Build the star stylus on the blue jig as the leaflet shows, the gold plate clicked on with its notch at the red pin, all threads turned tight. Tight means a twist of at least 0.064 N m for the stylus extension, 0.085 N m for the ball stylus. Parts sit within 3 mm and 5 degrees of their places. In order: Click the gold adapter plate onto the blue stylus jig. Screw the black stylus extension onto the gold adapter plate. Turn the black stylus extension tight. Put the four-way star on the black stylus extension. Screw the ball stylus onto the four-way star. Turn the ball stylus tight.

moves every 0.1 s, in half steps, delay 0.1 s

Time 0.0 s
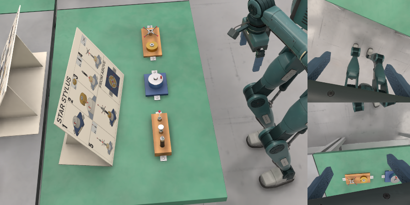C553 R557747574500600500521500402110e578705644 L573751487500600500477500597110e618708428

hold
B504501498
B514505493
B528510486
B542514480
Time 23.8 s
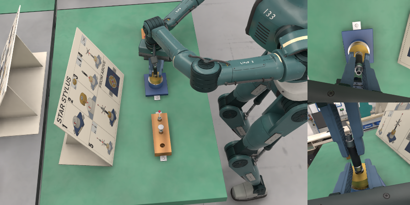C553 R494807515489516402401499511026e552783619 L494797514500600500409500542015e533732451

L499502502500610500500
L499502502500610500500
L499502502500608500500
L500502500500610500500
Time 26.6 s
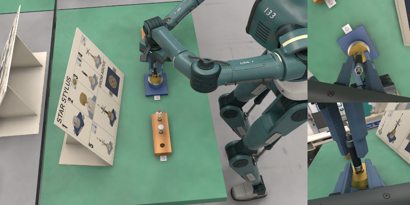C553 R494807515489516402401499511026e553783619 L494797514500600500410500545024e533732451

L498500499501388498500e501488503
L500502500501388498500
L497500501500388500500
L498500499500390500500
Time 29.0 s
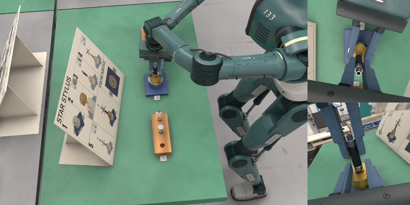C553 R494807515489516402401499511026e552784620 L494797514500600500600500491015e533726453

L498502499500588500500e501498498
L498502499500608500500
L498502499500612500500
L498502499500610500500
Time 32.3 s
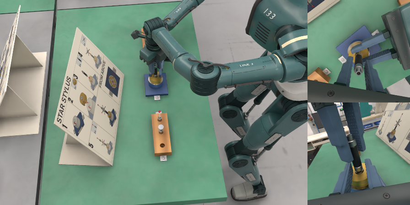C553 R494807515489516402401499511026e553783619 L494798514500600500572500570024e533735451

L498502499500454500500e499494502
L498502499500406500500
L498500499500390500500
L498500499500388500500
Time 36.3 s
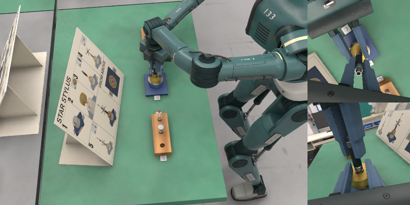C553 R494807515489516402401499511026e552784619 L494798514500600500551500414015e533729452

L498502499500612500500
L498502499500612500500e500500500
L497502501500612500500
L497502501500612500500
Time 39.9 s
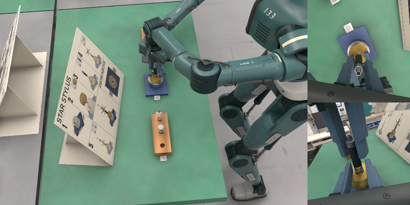C553 R494807515489516402401499511026e552784619 L494798514500600500407500536024e533732451

L499500502500390500500e499498502
L499500502502390501500
L498504499501388498500
L498500499501388498500
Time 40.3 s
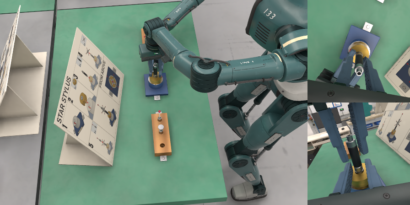C553 R494807515489516402401499511026e552783619 L494798514500600500410500455024e533732451

L500500500500388500500
L498502499500390500500e501486503
L498502499500390500500
L498500499500390500500
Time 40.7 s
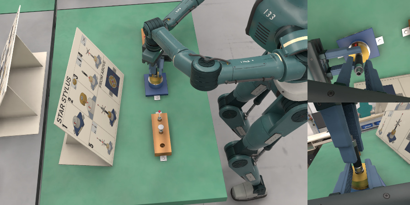C553 R494807515489516402401499511026e552784620 L494798514500600500473500404024e533729452

L498500499500390500500
L498502499501388498500
L499502502501388498500
L499500502500390500500
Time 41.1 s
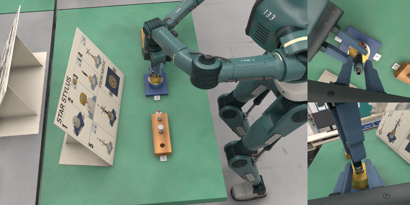C553 R494807515489516402401499511026e552784620 L494798514500600501553501415024e533728452

L498500499498390499500
L498502499500390500500
L498502499500388500500
L500500500501388498500
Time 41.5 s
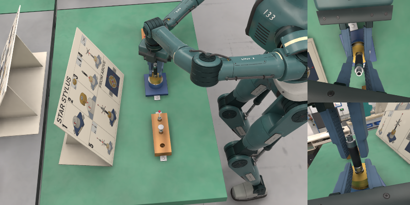C553 R494807515489516402401499511026e552784620 L494798514499600500598501482024e533727453

L500500500501396498500
L498502499500436500500
L498502499500478500500
hold
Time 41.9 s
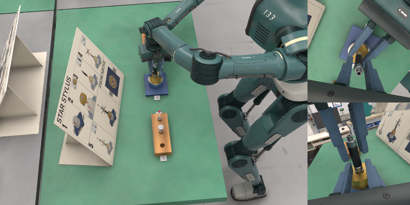C553 R494807515489516402401499511026e552784620 L494798514499600500595501531024e533725453

L498502499500500500488
hold
hold
hold
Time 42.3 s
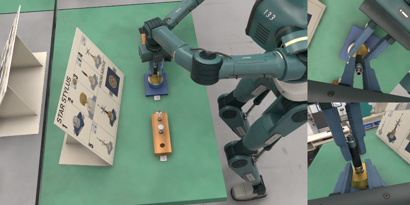C553 R494807515489516402401499511026e552784620 L494798514499600500595501531015e533725453

L497500501500508500500
L497500501500546500496
L497500501500588500500
L498500499500606500500
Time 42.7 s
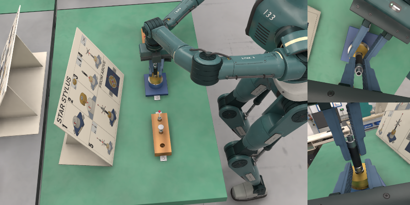C553 R494807515489516402401499511026e552784620 L494798514499600500600501498015e533727453

L498500499500610500500
L498500499500610500500
L497500501500610500500
L497500501500612500500e499498502
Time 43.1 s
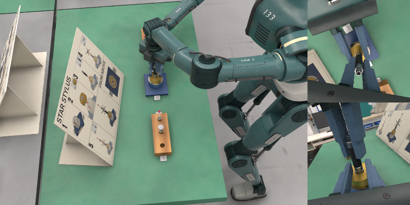C553 R494807515489516402401499511026e552784620 L494798514500600500566500425015e533729452

L498500499500610500500
L498500499499610502500
L498500499499610502500
L498500499500612500500
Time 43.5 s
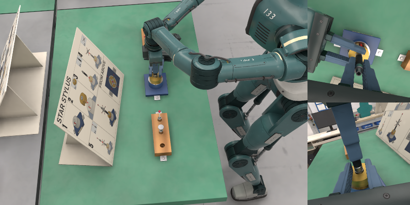C553 R494807515489516402401499511026e552783619 L494798514500600500489500401015e533729452

L498500499500612500500
L498500499500610500500
L498500499500610500500
L498500499500610500500
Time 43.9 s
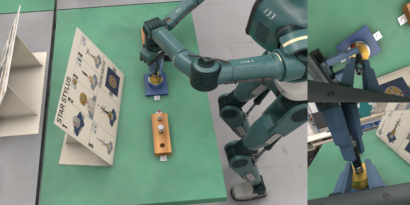C553 R494807515489516402401499511026e552783619 L494798514500600500420500441015e533731451

L498500499500612500500
L498500499500610500500
L498500499500610500500
L498500499500610500500
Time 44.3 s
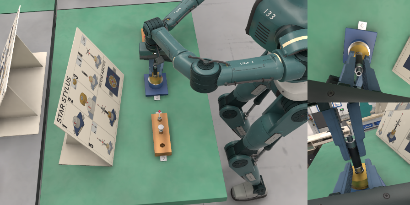C553 R494807515489516402401499511026e552783619 L494798514500600500402500519015e533733451

L498500499500612500500
L497500501500612500500
L497500501500612500500
L497500501500612500500e499498502
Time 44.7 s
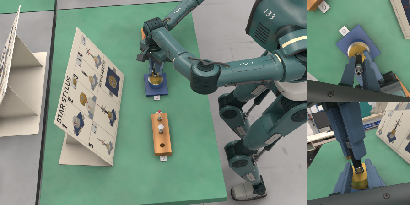C553 R494807515489516402401499511026e552783619 L494798514500600500457500590015e533734451

L497500501500614500500
L498500499500614500500
L500500500500612500500
L500500500500612500500
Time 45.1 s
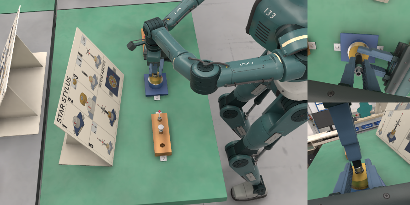C553 R494807515489516402401499511026e553783619 L494798514499600500528500596016e533734451

L500500500500604500510
L500502500500566500508
hold
L498502499500504500500
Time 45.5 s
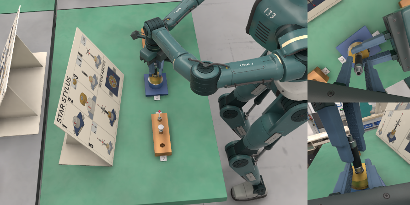C553 R494807515489516402401499511026e553783619 L494798514499600500571500571024e533734451

hold
hold
hold
R503496517507500499500 L500470500499496497510
R504478535510500498500 L500442496499490497500
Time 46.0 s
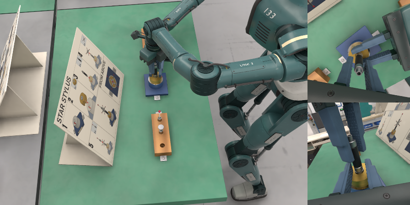C553 R494807515489516402401499511026e553782620 L494798514499600500571500571024e533733451

R503474558514500498500 L501440474500480500500
R503488573522498499520 L506458446500470500500
R498498569529496498500 L507480420500464500500
R496502559532494497500 L509496406500464500500
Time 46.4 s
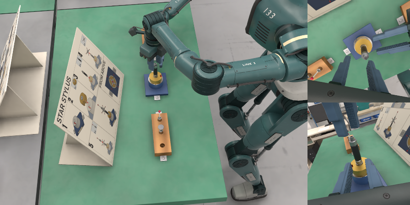C553 R495803528489530405401499511036e553770631 L494786506500600500557500582034e536728441

R494504554534494497500 L509510401500464500500e537496422
R492506553536494498500 L510518402500464500500
R492506553536494498500 L509528406501464498500
R493506551536494498500 L509536410501466498500
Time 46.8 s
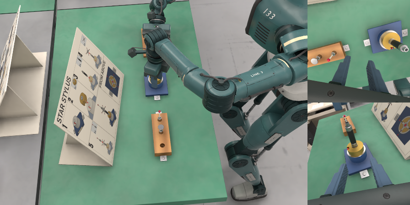C553 R493804540494553415400499507046e551759636 L496789485499600500533500594034e544729424

R494508554536496498500 L508536418498468499500
R494506554536496498500 L508528433498466499500
R494506554536494498500 L504516462500440500500
R492508553537494501500 L501506487500408500500
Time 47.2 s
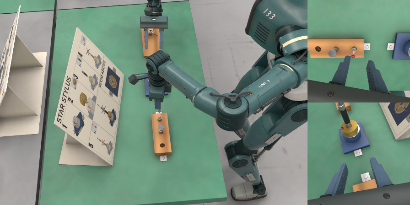C553 R492805552498573432400500503046e549751637 L498795469500600500505500600034e551732416

R492508553537496501500 L500502500500392500500e499490502
R492506553535496500500 L499500502500390500500
R494506554535494500500 L499498502500388500500
R494506554535494500500 L500500500501388498500
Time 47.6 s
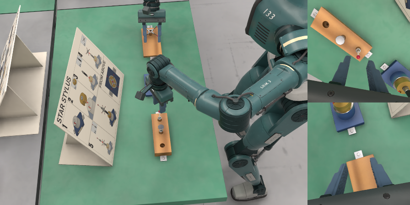C553 R491806564500589454400500499046e547746636 L498796468499600500432499574034e550731416

R494508554536496503500e490476493 L500502500500388500500
R492508553536496503500e487474490 L500500500500388500500
R492506553536494503500 L500498500500388500500
R492506553534494502500 L498500499500390500500
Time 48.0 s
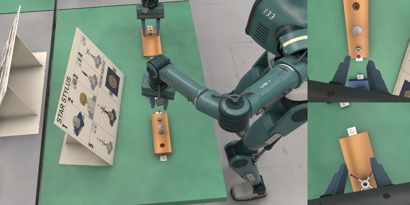C553 R489807576500598479400500496046e545741635 L498796468500600500400500498034e550731416

R493506550531496503500 L500500500500388500500
R495504541527498503500 L500500500500396500500e499492502
R498502525515498500500 L500500500500434500500
hold
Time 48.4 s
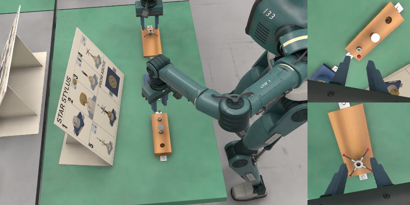C553 R488808586499600500400499493046e543739634 L498796468500600500429500429034e550730416

hold
hold
L500500500500500500500
R500504500 L500500500500492500500
R502522501 L500500500500454500500
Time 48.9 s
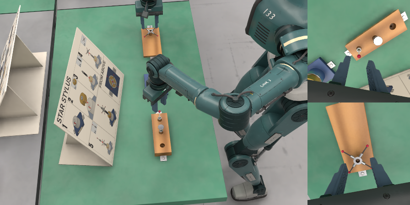C553 R488808586500600501400500492046e543739634 L498796468500600500433500426034e550730416

R503540503 L500500500500412500500
R503542503 L500502500500392500500
R502534501 L500502500500396500500
R500520500 L500500500500436500500
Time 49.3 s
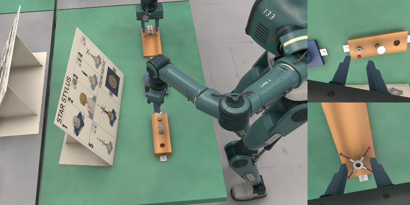C553 R489816587500600501400500492046e543742633 L498796468500600500490500400034e550730416

R500506500 L500500500500476500500
hold
R500500500500500500480
hold
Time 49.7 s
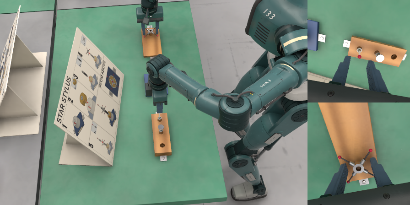C553 R489817586500600501400500492044e543743633 L498796468500600500510500401034e550730416

R500500500
hold
hold
hold
R500500500500500500496
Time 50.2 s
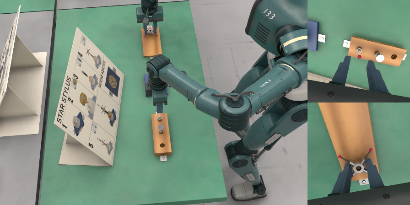C553 R489817586500600501400500492029e543743633 L498796468500600500510500400034e550730416

hold
L502498501
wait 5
R502470496500502500500 L501500498500462500500
R501442487500504500500 L501500498500424500500e499492502
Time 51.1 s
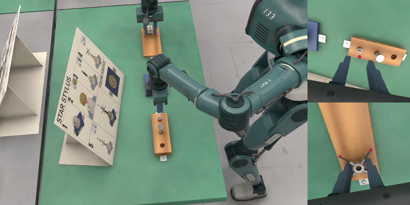C553 R489817586500600501400500493028e543742633 L498796469500600500513500401034e550730416

R503438460500514500500 L500500500500410500500
R507448429500524500500 L499500502500410500500
R508456412501528498500 L500502500500410500500
R508458407501530498500e462478448 L501500498500416500500
